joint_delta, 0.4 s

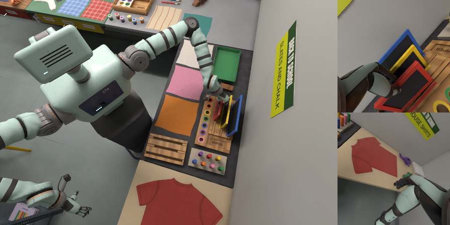R joints -9 136 -12 134 75 -25 76, 345 -363 253, -12 0 -99, 99 0 -12, 81, tips 13 -10 103, 18 89 104, 3 90 105. L joints 27 96 -54 108 52 -46 95, 426 506 142, 5 -1 -100, -88 -47 -5, 4, tips 12 -31 104, 17 -48 105, 3 -48 105. Torso joints 323. Base. Camera 546 46 1049, -30 19 -93, 66 75 -6

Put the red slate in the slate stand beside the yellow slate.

R499499501500499499501500 L517495474500480490537496t501480491i499514494m500507497 B500500500
